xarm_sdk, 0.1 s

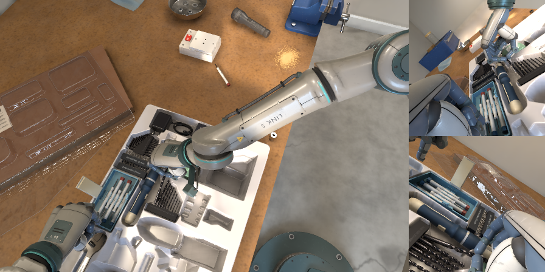R 652 40 70, 1 16 -99, 99 17 4, 0, tips 17 39 104, 19 54 103, 7 33 70, -8 29 63, -18 31 57. L 702 222 121, 7 -16 -99, -35 92 -17, 0, tips 22 -45 80, 18 -50 119, 6 -36 86, -9 -32 78, -20 -32 71. Camera 440 162 738, 25 -36 -90, -84 -54 -2
right.set_servo_cartesian([652.0, 39.9, 69.6, 177.6, -9.0, 100.0])
right.set_gripper_position(0)
right.move_thumb(17.1, 39.4, 103.5)
right.move_index(19.5, 53.9, 103.3)
right.move_middle(6.7, 32.7, 69.9)
right.move_ring(-7.7, 28.7, 63.5)
right.move_little(-17.5, 31.0, 56.6)
left.set_servo_cartesian([701.6, 222.5, 121.1, -170.1, 0.4, -159.1])
left.set_gripper_position(0)
left.move_thumb(21.6, -45.1, 79.8)
left.move_index(17.7, -49.7, 119.1)
left.move_middle(6.2, -36.4, 86.4)
left.move_ring(-9.1, -31.6, 78.1)
left.move_little(-19.7, -31.8, 71.2)

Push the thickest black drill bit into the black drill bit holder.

right.set_servo_cartesian([652.6, 39.4, 69.7, 177.7, -10.1, 99.5])
right.move_thumb(19.1, 48.2, 97.7)
right.move_index(20.6, 47.7, 99.2)
right.move_middle(6.6, 32.7, 70.3)
right.move_ring(-8.2, 28.9, 62.3)
right.move_little(-16.9, 31.1, 57.1)
left.set_servo_cartesian([701.7, 222.3, 121.1, -170.1, 0.4, -159.1])
left.move_thumb(21.1, -45.2, 79.5)
left.move_index(17.7, -50.0, 119.6)
left.move_middle(6.1, -36.4, 87.3)
left.move_ring(-9.1, -31.6, 77.9)
left.move_little(-19.6, -31.8, 71.5)
